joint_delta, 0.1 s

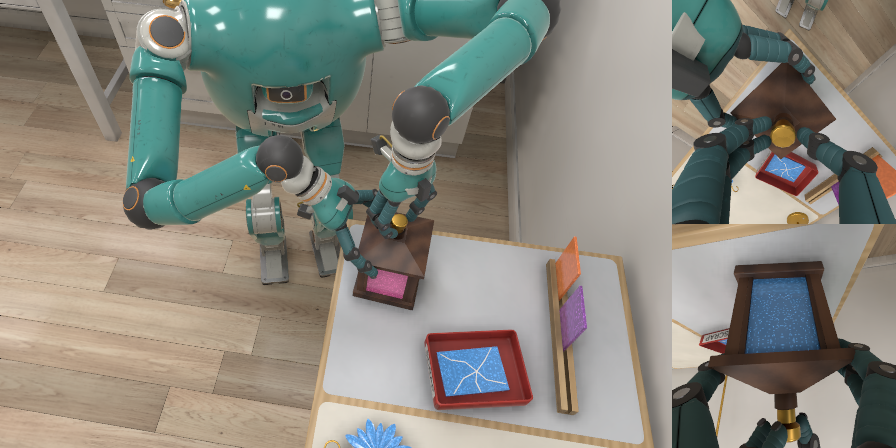R joints 92 32 -35 106 63 -81 -79, 535 102 905, 28 65 -70, -92 40 1, 110, tips 0 -66 145, 12 60 146, -12 63 147. L joints 149 60 -100 87 -60 89 165, 548 131 974, 1 0 -100, -37 93 0, 27, tips 0 23 145, 12 -21 146, -12 -22 147. Torso joints 330. Base. Camera 1018 -67 1691, -55 11 -83, 17 98 1

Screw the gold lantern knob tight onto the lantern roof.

R500500500500500500500485t500534502i500477503m500472502 L499500501500499501493493t500496500i500503500m500505500 B500500500
